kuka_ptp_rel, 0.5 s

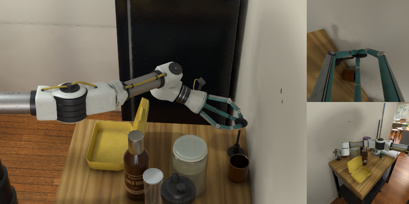R joints 89 -1 -100 41 -148 49 -52, 932 38 135, 91 -10 -41, 19 -78 59, 6, tips 0 -7 198, 6 1 198, -13 7 199. Torso joints 418. Base. Camera 727 -1244 1288, -5 76 -64, 100 7 0

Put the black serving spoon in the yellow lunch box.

PTP_REL {A1 3.02, A2 0.99, A3 1.18, A4 1.71, A5 2.94, A6 1.81, A7 -2.93}
GRIP(0.0)
SET_index({index_x -0.2, index_y 1.7, index_z -0.7})
SET_middle({middle_x -1.0, middle_y 1.0, middle_z 0.0})
